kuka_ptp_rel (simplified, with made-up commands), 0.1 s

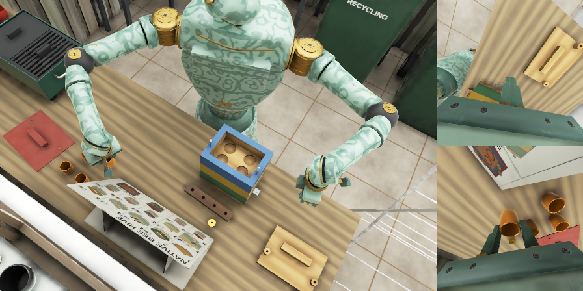R joints 97 53 -92 90 126 -120 32, 521 -355 94, -17 -17 -97, 73 -68 -1, 39. L joints 105 59 -86 99 -128 117 88, 524 330 183, 0 0 -100, 100 -5 0, 0. Torso joints 226. Base. Camera 940 78 1175, -47 -5 -88, -22 97 7

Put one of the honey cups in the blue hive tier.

R: PTP_REL {A1 2.07, A2 -0.28, A3 0.66, A4 2.51, A5 2.48, A6 -1.70, A7 -1.32}
R: GRIP(36.8)
L: PTP_REL {A1 0.02, A2 0.02, A3 0.01, A4 0.06, A5 -0.01, A6 0.02, A7 0.03}
L: GRIP(0.5)
